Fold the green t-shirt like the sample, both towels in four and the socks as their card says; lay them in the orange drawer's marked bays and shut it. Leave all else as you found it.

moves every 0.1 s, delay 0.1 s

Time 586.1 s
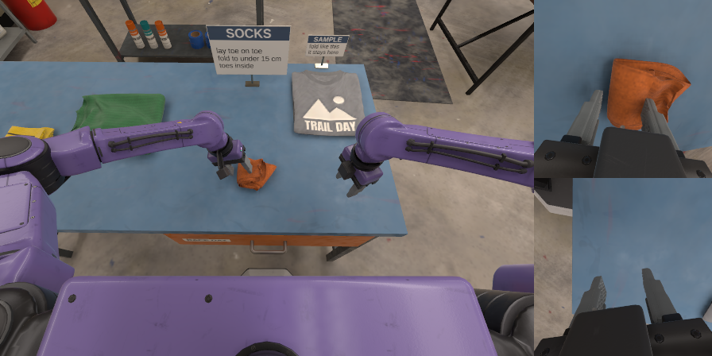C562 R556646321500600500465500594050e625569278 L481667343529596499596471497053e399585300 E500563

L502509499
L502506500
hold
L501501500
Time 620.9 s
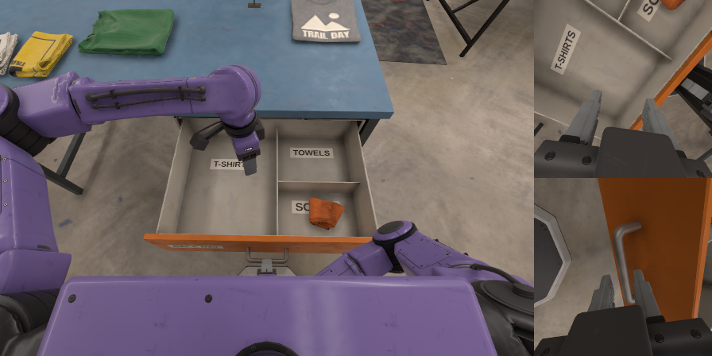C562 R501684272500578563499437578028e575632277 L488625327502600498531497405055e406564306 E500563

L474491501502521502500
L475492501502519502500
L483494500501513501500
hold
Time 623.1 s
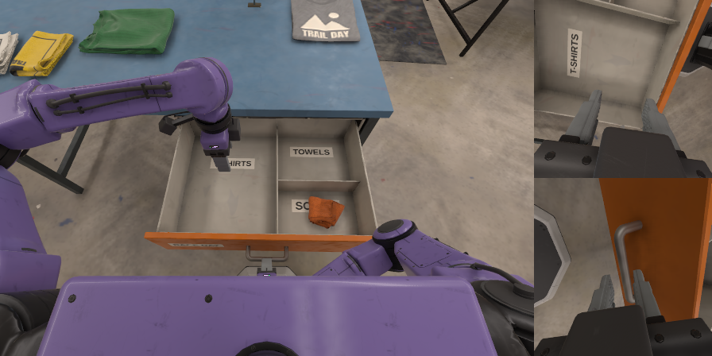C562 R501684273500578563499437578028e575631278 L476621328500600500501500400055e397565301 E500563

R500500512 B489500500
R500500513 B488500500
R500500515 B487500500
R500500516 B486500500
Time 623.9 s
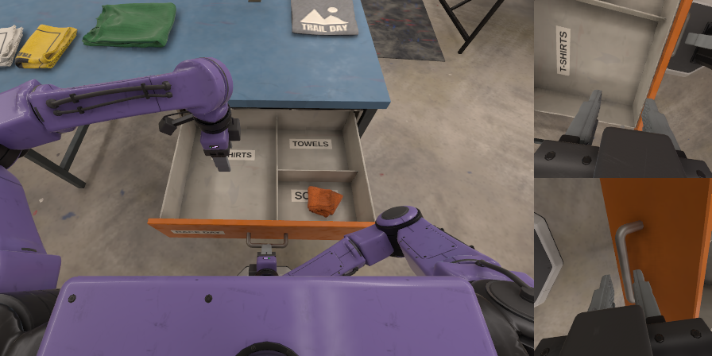C562 R501684284500578563499437578028e576627285 L476621328500600500501500400055e397565301 E500563

R500500521 B483500500
R500500520 B483500500
R500500520 B483500500
R500500519 B483500500
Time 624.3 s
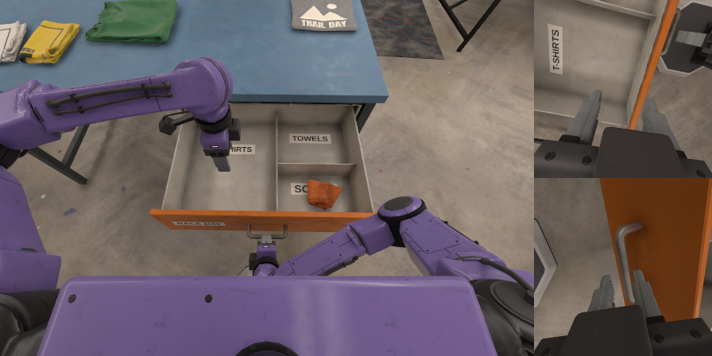C562 R501684291500578563499437578028e576623289 L476621328500600500501500400055e397565301 E500563

R500500518 B484500500
R500499518 B485500500
R500500517e503494506 B486500500
R500500516 B487500500
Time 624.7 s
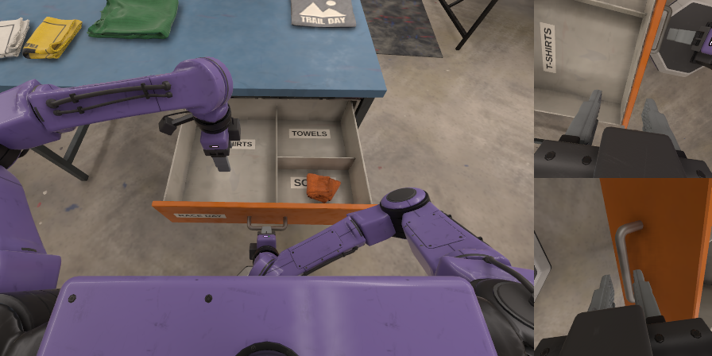C562 R501684297500578563499437578028e576620293 L476621328500600500501500400055e397565301 E500563

R500500513 B488500500
R500499512 B490500500
R500500510 B492500500
R500500509 B493500501
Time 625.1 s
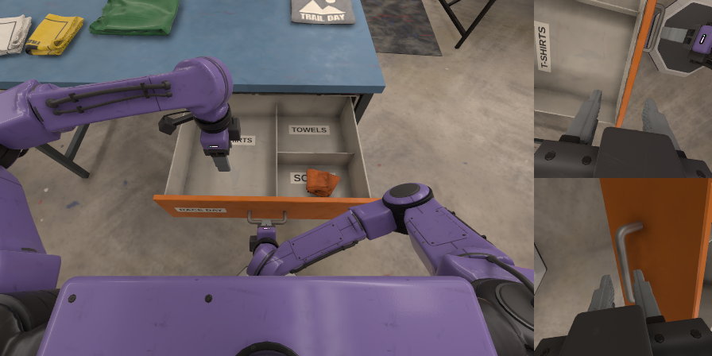C562 R501683302500578563499437578028e577618294 L476621328500600500501500400055e397565301 E500563

R501500507 B495500501
B497500500
R500500502
hold
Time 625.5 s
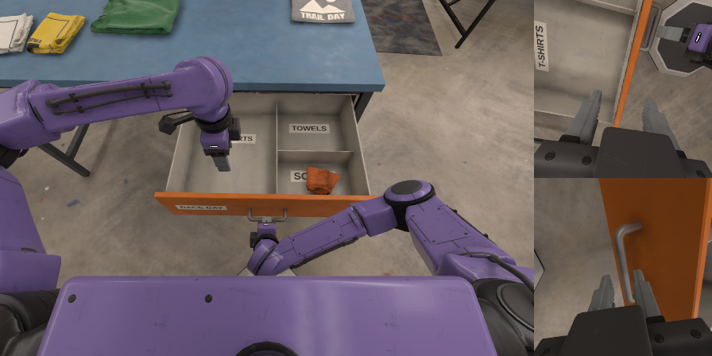C562 R501684304500578563499437578028e577616295 L476621328500600500501500400055e397565300 E500563

hold
hold
hold
R505487502495501501503 L500500500500506500500
R511475504490503502505 L500500502500512500500
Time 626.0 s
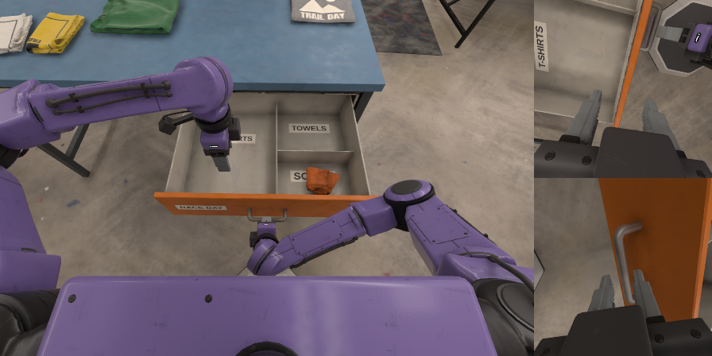C562 R501684304500578563499437578028e577616295 L476621328500600500501500400055e397565300 E500563

R515465506486504502500 L500500503500516500500
R516464505485504502500e528479505 L500500503500517500500
R516463505485504502500e527479503 L500500502500517500500
R516464505485505503504e527479502 L500500501500517500500
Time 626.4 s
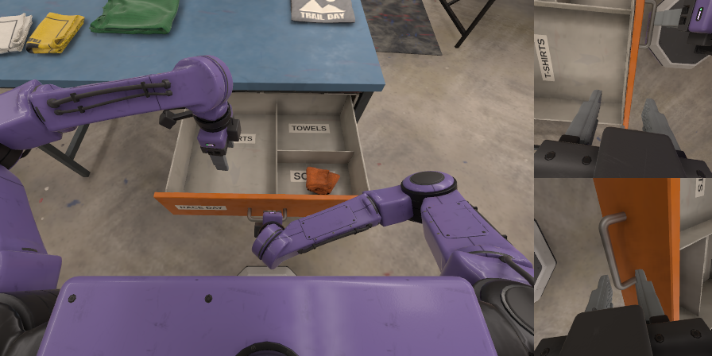C562 R505674306500586551504449586033e585610297 L476621328500600500485500401055e397566300 E500563

R519466509487508503500e526478501 L500500502500517500500
R522469513488511503500e526478499 L500500502500516500500
R525471516489513503500e526478497 L500500502500515500500
R526472517490514503504e526478496 L500500501500515501500
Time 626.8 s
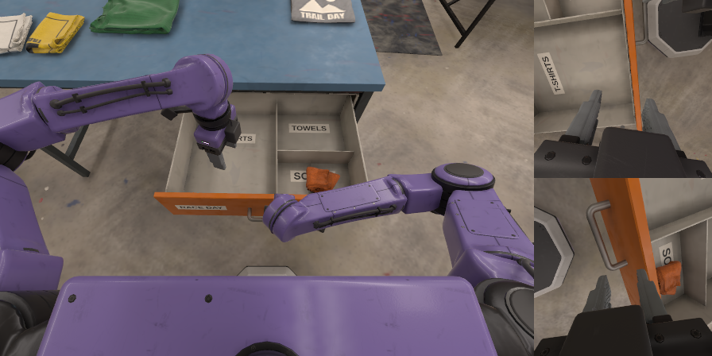C562 R512662308500593536513464592037e595602297 L476621329500600500465500406055e397568301 E500563

R526473516490514503500e525477495 L500500501500515501500
R526473516490514503500e524478493 L500500501500515500500
R525472517490514503500e522478493 L500500501500515500500
R525472517490514503504 L500500501500516500500
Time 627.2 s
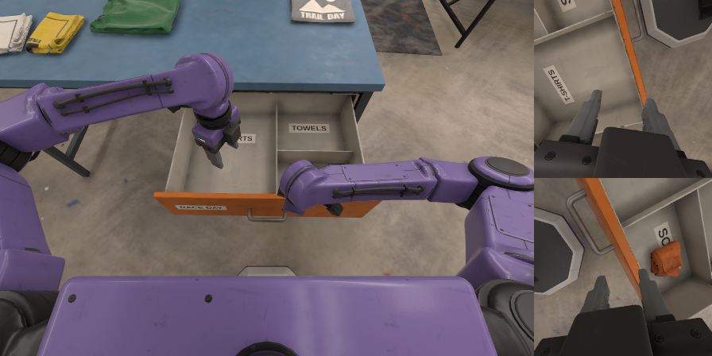C562 R521652314501597525529476593041e604595296 L476621329500600500448500414055e397569301 E500563

R525472516490514503500 L500499501501516500500
R525472516491515503503 L500499502501516500500
R524473514493516503500 L500500502500516500500e502508501
R522473512494517502503 L500500501500517500500
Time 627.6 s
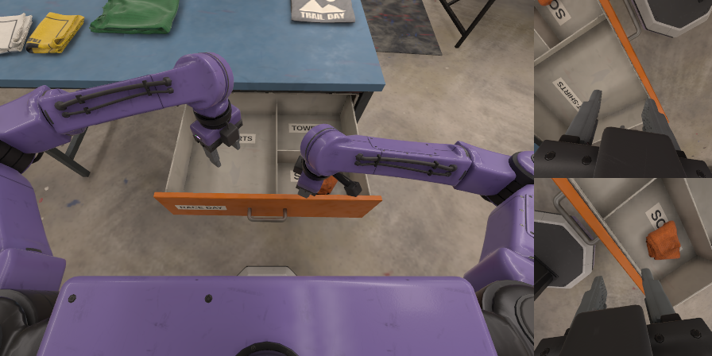C562 R529642320500599513546489588048e611587293 L476621330500600500433500426055e397570301 E500563

R522474510495517501500e510483493 L500501501500518500500
R521473510495517500500e511484493 L500500502500519500500
R521473510496518500500e510484493 L500500502500519500500
R521473510496518501505e508485493 L500500502500519500500
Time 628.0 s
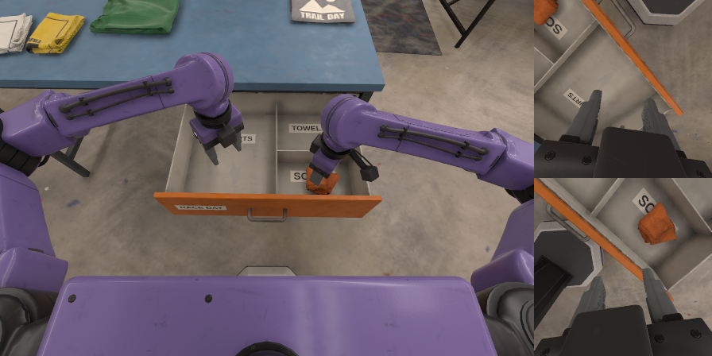C562 R537633324500600506563495577051e615580290 L476621331500600500418500442055e398573301 E500563

R521474510496518501500e509484492 L500500501500519500500
R520475509496516501500 L500500501500518500500
R514483506497511500500 L500500501500513500500
R507491503
